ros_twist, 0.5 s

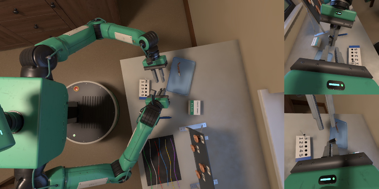R 617 150 139, 36 63 -68, 88 0 47, 6. L 596 203 174, 32 -79 -53, -88 -4 -47, 22. Camera 500 68 1060, 1 6 -100, 100 2 1

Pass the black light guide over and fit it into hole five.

right_twist: {linear: {x: -0.118, y: -0.036, z: -0.049}, angular: {x: -0.03, y: 0.66, z: -0.49}}
right_gripper: {position: 0.000}
left_twist: {linear: {x: -0.046, y: 0.083, z: -0.067}, angular: {x: 0.25, y: 0.58, z: 0.73}}
left_gripper: {position: 0.022}
